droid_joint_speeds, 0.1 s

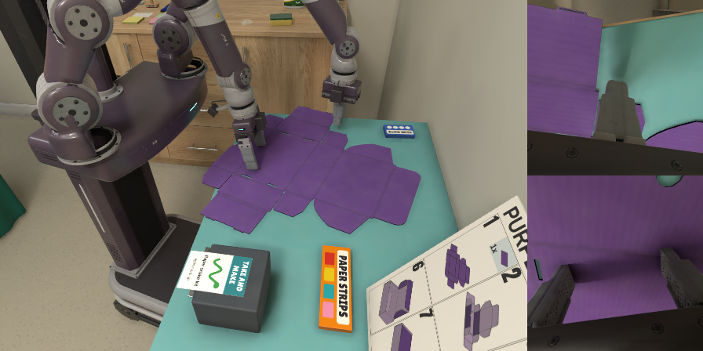R joints -50 27 28 107 -29 12 66, 318 81 17, 17 4 -99, -20 98 0, 94. L joints 13 36 26 81 0 37 -110, 489 288 30, 0 -1 -100, 99 -12 0, 0. Torso joints 602. Base. Camera 647 -602 599, -31 68 -66, 92 38 -4

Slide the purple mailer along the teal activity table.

[0.00, 0.00, 0.00, 0.00, 0.00, 0.00, 0.00, 0.00, -0.02, 0.00, 0.02, 0.01, 0.00, -0.04, 0.02, 1.00, 0.000, 0.000, 0.000, 0.00]
